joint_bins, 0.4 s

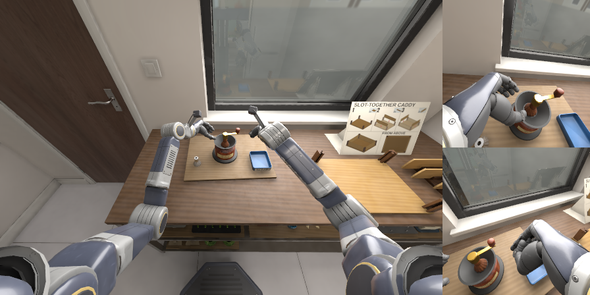R joints 35 53 -64 95 14 -75 94, 633 -140 220, 44 44 -79, 74 -67 4, 0, tips 21 44 80, 18 47 124, 6 43 75, -10 40 66, -22 39 60. L joints 2 41 -10 71 30 -59 35, 679 43 182, 14 -71 -69, -98 -20 0, 46, tips 15 -16 124, 21 -77 125, 4 -78 125, -12 -78 122, -28 -80 109. Torso joints 605. Base. Head 0 46. Camera 115 -1 667, 69 0 -72, 0 -100 0

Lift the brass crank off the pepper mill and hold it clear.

127 124 132 131 123 121 140 0 128 128 128 128 128 128 128 128 128 128 128 128 128 128 128 122 141 125 108 138 130 115 123 128 128 128 128 128 128 128 128 128 128 128 128 128 128 128 128 128 128 128 128 128
